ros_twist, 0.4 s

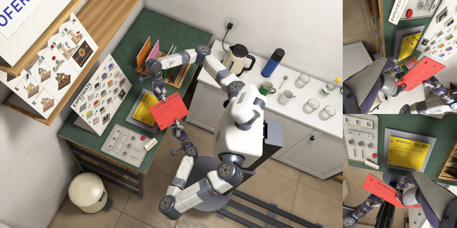R 444 -195 233, -68 62 -40, 30 -26 -92, 0, tips 15 40 124, 24 53 125, 7 54 125, -10 43 56, -22 42 51. L 356 -106 177, 39 -84 37, -31 26 91, 21, tips 16 -27 124, 24 -63 125, 6 -63 125, -10 -41 66, -21 -39 60. Camera 398 645 1703, -1 -46 -89, -98 -17 10

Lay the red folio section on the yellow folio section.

right_twist: {linear: {x: 0.000, y: 0.000, z: 0.000}, angular: {x: 0.00, y: 0.00, z: 0.00}}
right_gripper: {position: 0.000}
right_thumb: {thumb_x: 0.000, thumb_y: 0.000, thumb_z: 0.000}
right_index: {index_x: 0.000, index_y: 0.000, index_z: 0.000}
right_middle: {middle_x: 0.000, middle_y: 0.000, middle_z: 0.000}
right_ring: {ring_x: 0.000, ring_y: 0.000, ring_z: 0.000}
right_little: {little_x: 0.000, little_y: 0.000, little_z: 0.000}
left_twist: {linear: {x: 0.003, y: -0.009, z: 0.004}, angular: {x: 0.00, y: 0.00, z: 0.00}}
left_gripper: {position: 0.007}
left_thumb: {thumb_x: 0.000, thumb_y: -0.012, thumb_z: 0.000}
left_index: {index_x: 0.000, index_y: 0.017, index_z: 0.000}
left_middle: {middle_x: 0.000, middle_y: 0.016, middle_z: 0.000}
left_ring: {ring_x: 0.000, ring_y: 0.000, ring_z: 0.000}
left_little: {little_x: 0.000, little_y: 0.000, little_z: 0.000}
